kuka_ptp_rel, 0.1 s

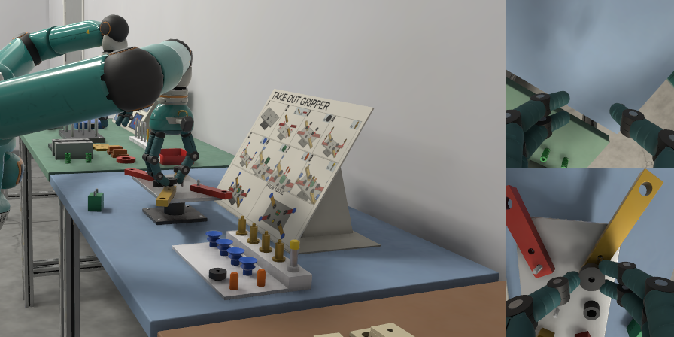R joints 125 64 -74 109 107 -93 -122, 467 -118 950, 0 1 -100, -96 -28 -1, 18, tips 0 -18 145, 12 17 147, -12 17 146. L joints 134 104 -81 121 -64 101 -94, 392 335 1004, 0 0 -100, -78 -63 0, 41, tips 0 30 145, 12 -29 146, -12 -29 146. Torso joints 367. Base. Camera 250 -1367 1217, 29 94 -19, 96 -29 5

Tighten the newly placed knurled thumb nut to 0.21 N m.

R: PTP_REL {A1 1.89, A2 0.30, A3 -2.45, A4 -0.05, A5 0.85, A6 1.34, A7 12.08}
R: GRIP(3.0)
L: PTP_REL {A1 0.08, A2 0.05, A3 0.06, A4 0.00, A5 0.05, A6 0.08, A7 0.00}
L: GRIP(41.2)
